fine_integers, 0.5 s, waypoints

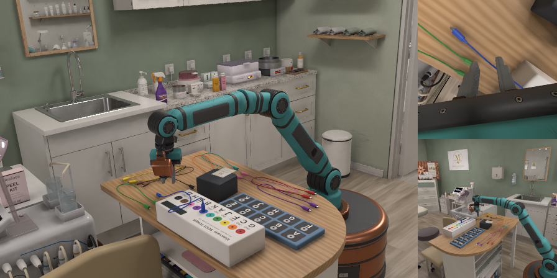R 961 -129 94, -5 -5 -100, -66 75 0, 28. Base. Camera 1858 1048 740, -65 -69 -32, -71 70 -6
96100,-12856,9406,10871,-28786,403,2756,0,0,0

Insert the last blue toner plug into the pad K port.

96043,-19415,8131,11681,-26289,1672,2756,-63,63,1
